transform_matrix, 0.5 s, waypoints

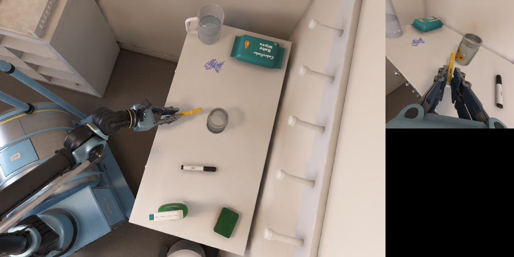R 112 669 897, 20 80 -57, 97 -24 -1, 15. Camera 387 601 1934, -18 10 -98, 49 87 0
matrix: 0.145 0.970 0.196 0.112 0.548 -0.244 0.800 0.669 0.824 -0.009 -0.567 0.897; gripper: 0.015

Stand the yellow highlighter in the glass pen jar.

matrix: 0.570 0.822 0.001 0.101 0.469 -0.326 0.821 0.717 0.675 -0.467 -0.571 0.964; gripper: 0.000
